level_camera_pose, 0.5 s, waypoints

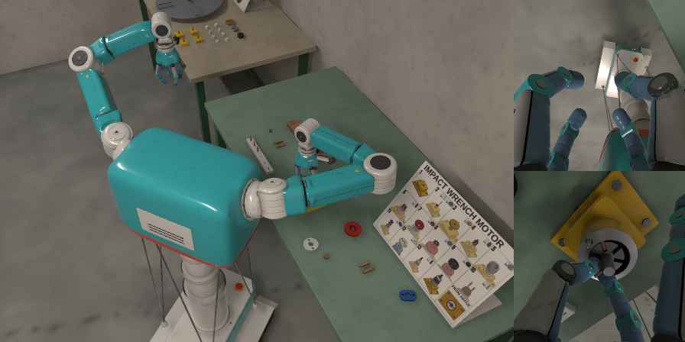R 155 1225 1110, 3 100 -4, -91 1 -41, 0, tips 0 -6 123, 84 0 118, 0 6 124, -76 0 122. L -332 997 1404, 1 100 0, 87 -1 49, 43, tips 0 28 123, 28 0 123, 0 -28 123, -29 0 123. Base. Camera 1329, -1 73 68, 100 2 0
R539806528503600496409501459000t500500500i500500500m500500500r500500500 L417749601501600500587499549043t500500500i500500500m500500500r500500500 B500500500

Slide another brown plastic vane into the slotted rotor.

R539806528503600496409501459011t500494499i507500494m500507499r488500493 L417749601501600500587499549044r499500500
